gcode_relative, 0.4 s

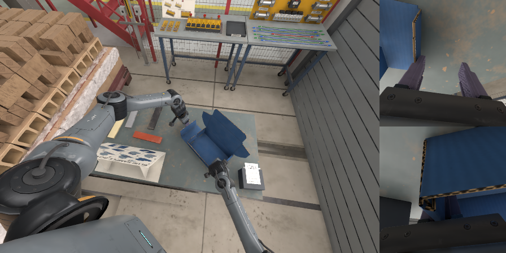R 490 6 26, 47 -8 -88, 15 99 -1, 13. L 543 389 66, 18 0 -98, 15 99 3, 63. Base. Head 41 62. Camera 209 42 893, 35 31 -88, 66 -75 0

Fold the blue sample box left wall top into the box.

T1 G91 G1 X0.0 Y0.0 Z0.0 A0.0 B0.0 C0.0 S6.6
T2 G91 G1 X-1.1 Y-9.4 Z-22.7 A0.2 B0.1 C-0.2 S63.3
